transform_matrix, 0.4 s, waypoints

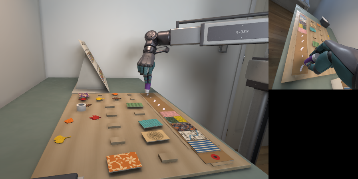R 532 -309 949, -1 0 -100, 60 80 0, 19, tips 16 27 122, 24 61 123, 6 61 122, -8 29 64, -17 31 56. Base. Camera 880 365 1100, -37 -89 -26, -93 36 5
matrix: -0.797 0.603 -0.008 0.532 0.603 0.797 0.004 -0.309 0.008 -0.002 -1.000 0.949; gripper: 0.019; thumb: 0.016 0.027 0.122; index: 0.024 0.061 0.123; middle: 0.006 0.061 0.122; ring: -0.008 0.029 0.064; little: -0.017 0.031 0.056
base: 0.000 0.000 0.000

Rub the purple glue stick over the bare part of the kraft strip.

matrix: -0.792 0.611 -0.006 0.535 0.611 0.792 0.006 -0.308 0.009 0.001 -1.000 0.952; gripper: 0.004; thumb: 0.017 0.046 0.115; index: 0.022 0.052 0.120; middle: 0.006 0.051 0.118; ring: -0.008 0.029 0.063; little: -0.017 0.031 0.058
